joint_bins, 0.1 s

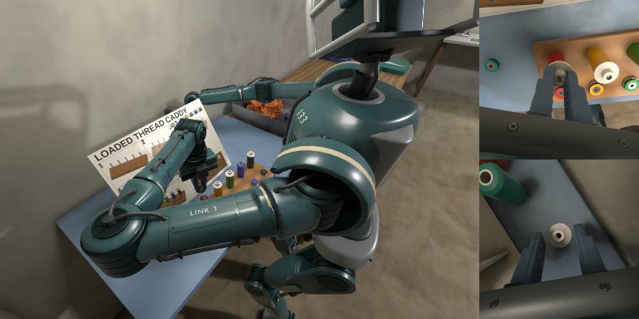R joints 72 18 -78 49 88 -60 -33, 650 -93 38, 23 39 -89, 85 -53 -1, 34. L joints 87 44 -91 121 87 -89 46, 370 140 125, 0 0 -100, -52 -85 0, 13. Torso joints 399. Base. Camera 58 502 656, 33 -67 -67, -90 -44 0

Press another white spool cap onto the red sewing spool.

128 128 128 128 128 128 128 78 129 128 127 128 128 128 129 0 128 128 128 128
